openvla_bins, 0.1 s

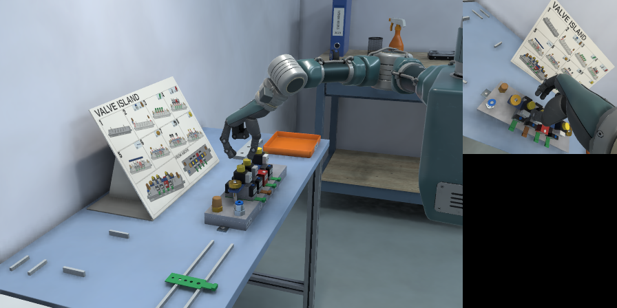R 24 -2 1203, 0 94 34, -94 -12 33, 31, tips 15 24 124, 24 70 125, 6 69 125, -10 40 66, -21 39 60. Base. Camera 556, -1 -94 -34

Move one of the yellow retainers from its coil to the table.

128 134 131 128 128 128 59 128 130 128 128 126 128 128 126 128 128 128 128 128 128 128 128 128 128
